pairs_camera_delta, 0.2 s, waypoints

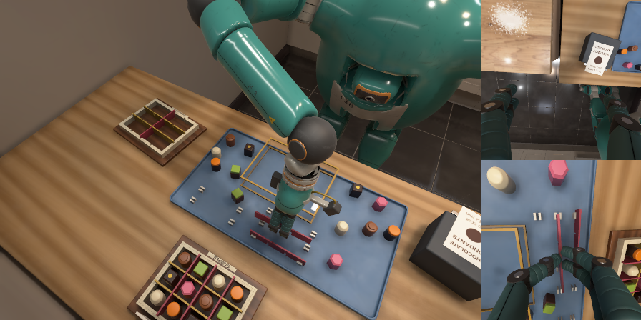R 91 133 595, -7 69 72, -49 60 -63, 0, tips 0 -7 145, 12 7 146, -12 7 146. L 606 38 363, 1 60 80, -85 -41 32, 126, tips 0 75 145, 12 -74 147, -12 -74 147. Base. Camera 614, -1 -60 -80

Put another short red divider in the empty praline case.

R: position x=-27 y=-32 z=+3 rotation rx=+0.3 ry=-4.3 rz=-6.1 thumb thumb_x=+0 thumb_y=+17 thumb_z=-9 index index_x=+0 index_y=-14 index_z=-7 middle middle_x=+0 middle_y=-14 middle_z=-6 | L: position x=+0 y=+0 z=+0 | base forward=+0 left=+0 turn_left=+0.0
